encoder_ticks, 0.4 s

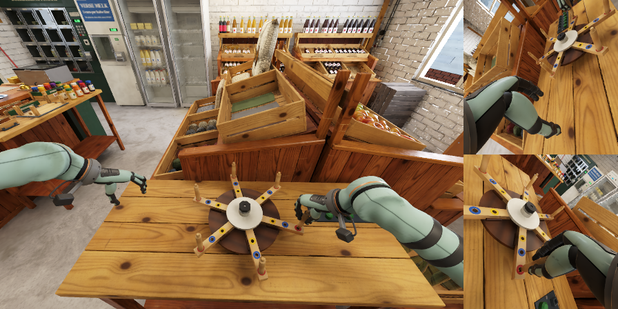R joints 27 59 -20 128 86 -87 38, 421 -206 956, 0 0 -100, 77 64 0, 8, tips 12 27 106, 18 47 105, 3 48 105. L joints 75 96 -78 113 125 -46 -14, 452 304 1012, 0 0 -100, -63 77 0, 58, tips 13 -3 105, 18 -75 105, 3 -75 105. Torso joints 271. Base. Head 1 32. Camera 133 1 1412, 79 1 -61, 1 -100 0
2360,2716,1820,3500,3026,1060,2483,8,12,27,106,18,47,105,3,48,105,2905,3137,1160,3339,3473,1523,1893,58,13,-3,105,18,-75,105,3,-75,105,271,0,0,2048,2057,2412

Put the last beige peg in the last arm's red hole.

2412,2716,1776,3472,3063,1015,2515,0,11,39,103,17,43,104,4,40,102,2905,3137,1160,3340,3472,1523,1894,59,13,-4,105,17,-75,105,3,-74,106,271,0,0,2048,2057,2412
